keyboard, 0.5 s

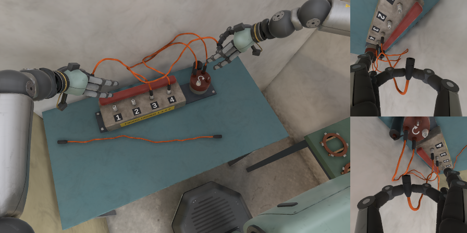R 193 606 565, -64 72 27, -25 13 -96, 10, tips 0 -17 128, 23 78 145, 0 11 130, -23 78 145. L -244 603 405, 27 75 61, -86 -10 50, 9, tips 0 15 128, 23 -77 145, 0 -12 128, -23 -78 145. Base. Camera 927, 5 91 41, 100 -5 0

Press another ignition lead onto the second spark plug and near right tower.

R> a12 f51 w11 i2 e2 j19 x10 thumb 0 4 -2 middle 0 -5 -4 L> d74 f63 w52 i15 q2 l12 x9 thumb 0 -4 -1 middle 0 4 -3
